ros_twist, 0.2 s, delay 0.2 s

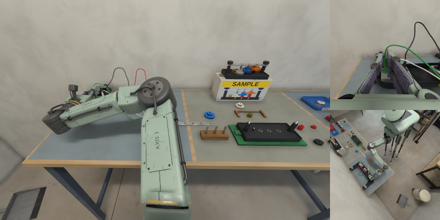R 831 356 107, 100 -4 -7, -4 -100 -3, 9. Base. Head 0 38. Camera 242 0 441, 79 0 -61, 0 -100 0

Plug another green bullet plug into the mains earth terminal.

twist: {linear: {x: 0.001, y: 0.003, z: 0.003}, angular: {x: -0.02, y: -0.02, z: 0.00}}
gripper: {position: 0.000}
cmd_vel: {linear: {x: 0.000, y: 0.000}, angular: {z: 0.00}}
head: {pan: 0.00, tilt: 0.00}
